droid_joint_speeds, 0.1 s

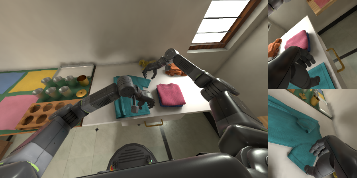R joints 69 38 -60 65 98 -69 -53, 586 -205 899, 1 5 -100, 35 94 5, 36, tips 15 21 125, 21 72 126, 4 72 125, -12 73 122, -28 75 109. L joints 56 10 -66 108 60 -77 -3, 335 -119 898, 0 1 -100, -7 100 1, 36, tips 15 -21 124, 21 -72 125, 4 -72 125, -12 -73 122, -28 -75 109. Torso joints 292. Base. Head -8 48. Camera 91 -13 1378, 63 -9 -77, -14 -99 0

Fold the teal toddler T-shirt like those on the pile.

[-0.11, -0.06, 0.01, -0.12, -0.02, 0.08, -0.13, 0.63, 0.000, 0.000, 0.000, 0.000, 0.000, 0.000, 0.000, 0.000, 0.000, 0.000, 0.000, 0.000, 0.000, 0.000, 0.000, -0.11, -0.08, -0.12, -0.17, -0.14, 0.16, -0.07, 0.62, 0.000, 0.000, 0.000, 0.000, 0.000, 0.000, 0.000, 0.000, 0.000, 0.000, 0.000, 0.000, 0.000, 0.000, 0.000, 0.000, 0.000, 0.000, 0.00, 0.00, 0.00]
